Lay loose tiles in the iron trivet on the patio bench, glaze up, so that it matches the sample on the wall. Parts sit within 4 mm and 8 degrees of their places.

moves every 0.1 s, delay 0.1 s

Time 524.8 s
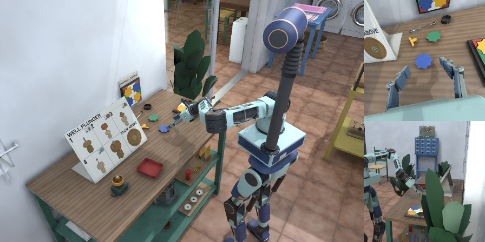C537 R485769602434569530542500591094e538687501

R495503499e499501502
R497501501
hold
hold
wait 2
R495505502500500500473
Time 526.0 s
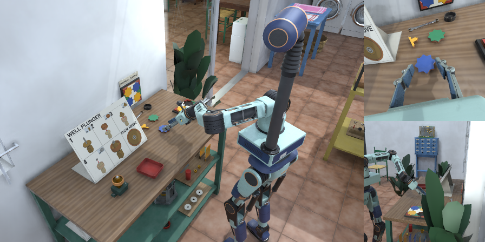C537 R480776604433568529541501591067e536694504

R499507500
R500503500
R500501500
hold
R500500500500500500460
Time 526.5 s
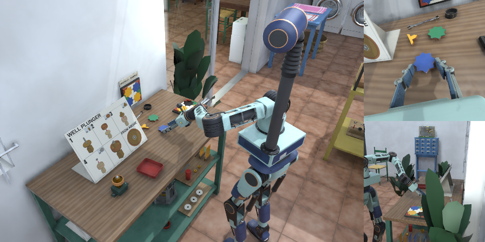C537 R479779604433568529541501591067e536696504

R500500500500500500460
R500500500500500500460
R500500500500500500460
R500500500500500500490
R500500500500500500490
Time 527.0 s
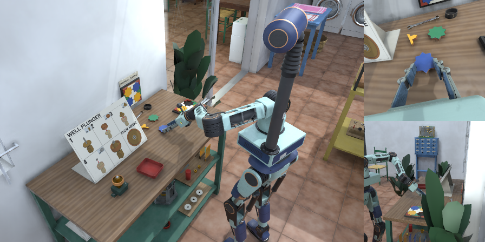C537 R479779604433568529541501591054e536696504

R500500500500500500490
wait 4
R500493500
R502485502
R506479510500501500500
R512476521500502500500e495488511
R519480534500502500500e490495521
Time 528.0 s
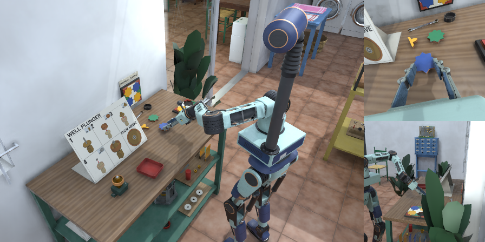C537 R480773606433568530541501591054e536691505

R524486543500503500500e486498533
R526492547500504500500e486501538
R527496548500504500500e486505541
R528497548501504500500e489507545
R528498549501504500500e491507546
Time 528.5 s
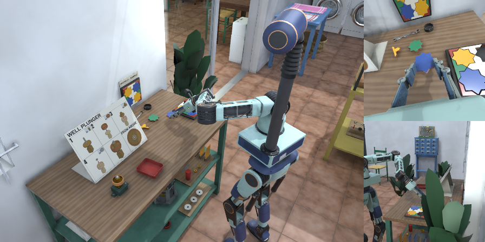C537 R493767628435569533547501589054e529690522

R528501548500504500500e493510545
R527500547500504500500e496508546
R528503547501504500500e499508548
R527504547501504500500e502508548
R524505541500504500500
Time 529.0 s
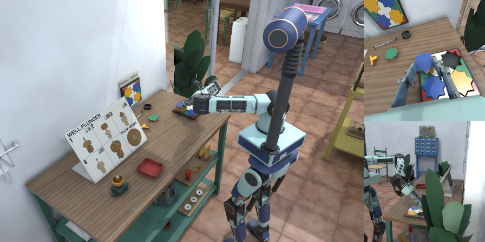C537 R508767654438568538552500585054e526694548

R520506533
R514506523e504510523
R509506515501501500500
R505505509
R502504504
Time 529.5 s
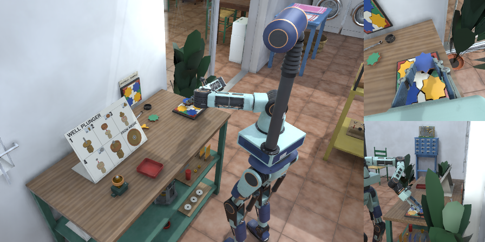C537 R517770671439568540556501583054e528698565

R501503501
hold
hold
R500500500
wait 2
R501501500500499501500
R501502500499499501500
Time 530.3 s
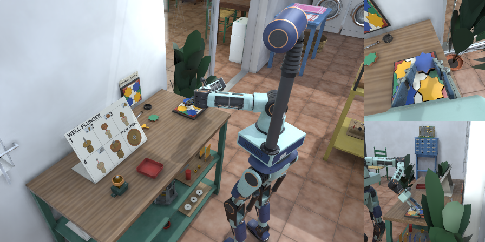C537 R517772672439568541556500583054e528699566

R501505500
R500506500
R500506500
R500504500
R500503500e500504499
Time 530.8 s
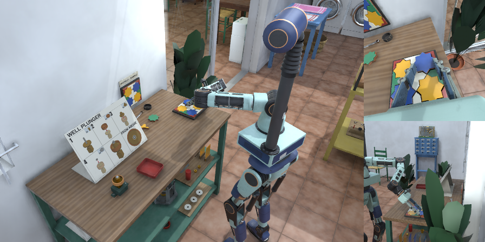C537 R518775672438568540555502583054e529700567

R500502500500500500510e500504499
Re500503499
hold
hold
hold
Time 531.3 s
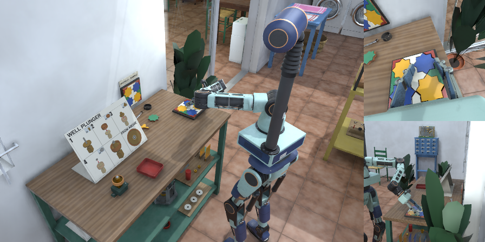C537 R518775672438568540555501583064e529702567

hold
R501493500
R502485499500500500540
R504475497500500500540e498487495
R508466494500500500540e498483494
R514459490500500500533
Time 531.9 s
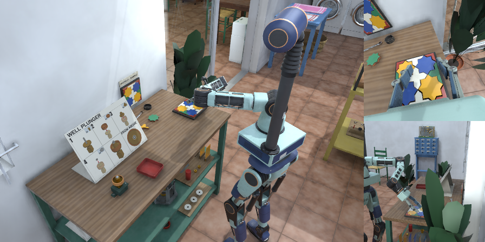C537 R519767671438568540555501583083e528698566

R519456488e499473493
R519462487e500479494
R517471488e501483497
R513482492e501489500
R510489495e501493501
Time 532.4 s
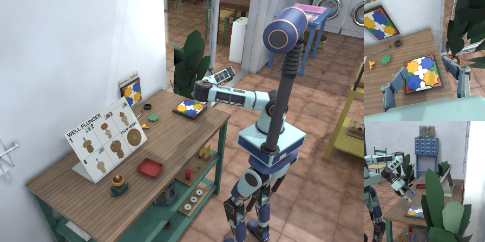C537 R528748665438568540556501583110e528686562

R505494497e500498500
R503497498e501499502
R501499499
hold
hold
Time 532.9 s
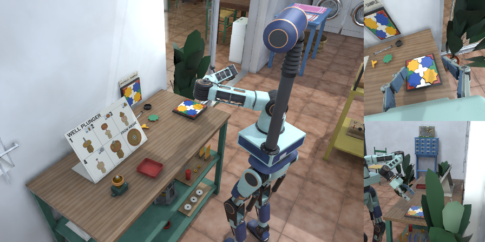C537 R531745664438568540555501583109e528684562

hold
hold
hold
hold
hold
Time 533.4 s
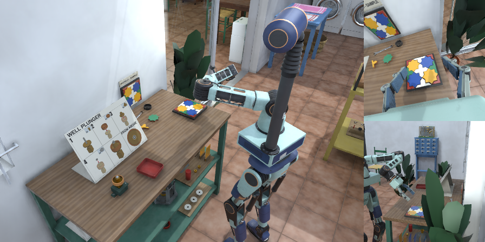C537 R531745664438568540555501583110e528684562

hold
hold
hold
hold
hold
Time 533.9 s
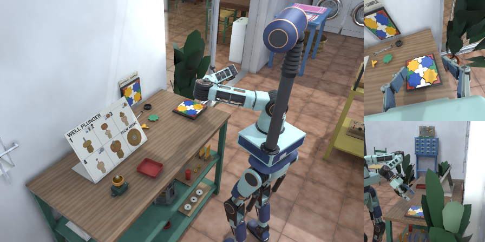C537 R531745664438568540555501583110e528684562

done
